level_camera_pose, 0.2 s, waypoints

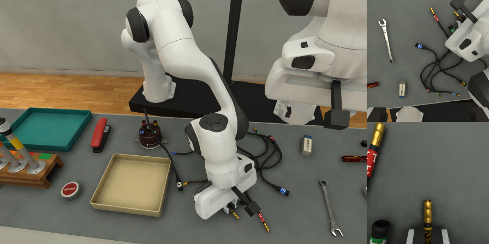R 115 602 292, 20 94 -29, -83 0 -56, 6. L 252 288 330, 0 100 0, -96 0 28, 80. Camera 1440, -2 67 74, 100 3 0
R529651323520594471417500444006 L563572333500600500404500528080

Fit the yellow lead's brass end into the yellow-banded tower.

R527646325518594473417500444000
